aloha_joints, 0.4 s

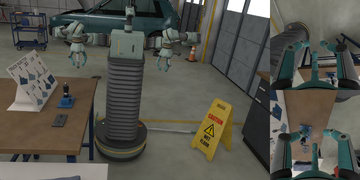R joints 107 54 -84 99 -128 136 105, 474 -318 228, 0 1 -100, 31 95 1, 49, tips 0 -32 146, 28 17 146, -29 16 147. L joints 119 54 -98 114 -110 120 46, 417 271 224, 0 0 -100, 90 45 0, 33, tips 0 24 146, 21 -12 147, -22 -13 147. Torso joints 343. Base. Camera 1850 2 711, -90 5 -42, 2 100 8
[2.071, 0.943, -1.714, 1.991, -1.914, 2.094, 0.799, 0.24, 0.000, 0.024, 0.146, 0.021, -0.012, 0.147, -0.022, -0.013, 0.147, 1.861, 0.940, -1.472, 1.726, -2.228, 2.369, 1.826, 0.35, 0.000, -0.032, 0.146, 0.028, 0.017, 0.146, -0.029, 0.016, 0.147, 0.343, 0.000, 0.000, 0.000]

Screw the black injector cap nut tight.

done
